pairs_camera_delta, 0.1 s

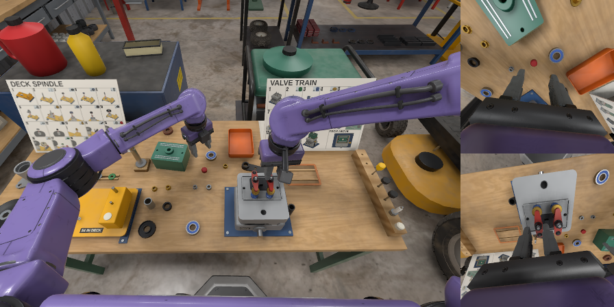R 119 55 560, 0 59 80, -100 7 -4, 24. L -107 -18 741, 0 60 80, 75 -53 39, 50. Base. Camera 715, 0 -60 -80

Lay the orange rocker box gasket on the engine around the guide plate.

R: position x=+35 y=-21 z=+4 rotation rx=+0.0 ry=+0.3 rz=+0.4 | L: position x=+0 y=+0 z=+0 | base forward=+0 left=+0 turn_left=+0.0
